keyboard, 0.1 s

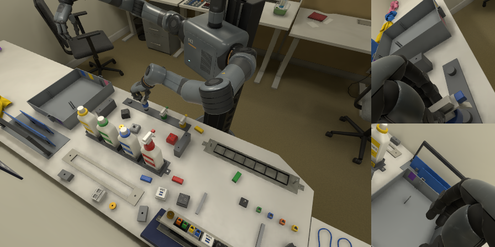R -587 474 943, 1 100 0, -40 1 -92, 37, tips 16 20 124, 26 73 125, 6 74 125, -13 40 67. L -227 684 690, 0 100 1, 96 0 -28, 10, tips 17 -32 123, 25 -59 124, 6 -60 124, -13 -41 62. Base. Camera 794, 0 79 61, 100 0 0

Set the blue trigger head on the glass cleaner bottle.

L> r7 s4 q4 x10 thumb 0 -1 0 index -1 1 0 middle 0 1 0
